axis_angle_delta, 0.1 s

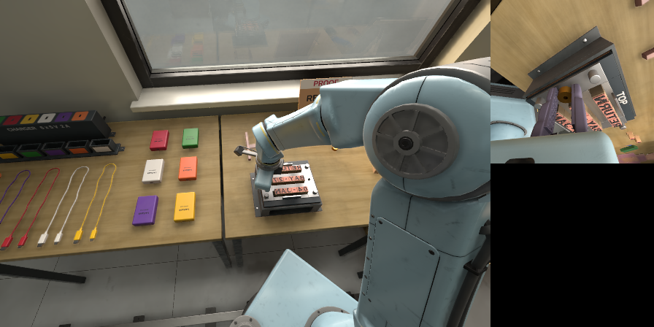R 288 380 84, 1 0 -100, 92 40 1, 21. Base. Camera -4 230 627, 45 35 -82, 62 -78 0

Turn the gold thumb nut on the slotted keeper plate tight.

position: 0.4 -0.5 0.0; rotation: 0.02 0.01 -1.00 23.0; gripper: 3.1
base: 0.0 0.0 0.0
